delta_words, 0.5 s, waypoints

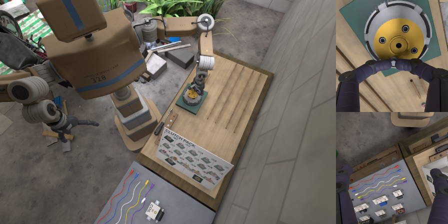R -412 687 197, 0 100 0, 87 0 49, 126, tips 0 -74 146, 0 74 147. L 161 1004 568, 0 100 0, -58 0 82, 4, tips 0 13 130, 0 -8 131. Base. Camera 1961, -4 92 39, 100 4 0

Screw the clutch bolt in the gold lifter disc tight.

R right 0 L left 2 down 1 away 1 cw 60 close 4t500494497i500509495 B500500500
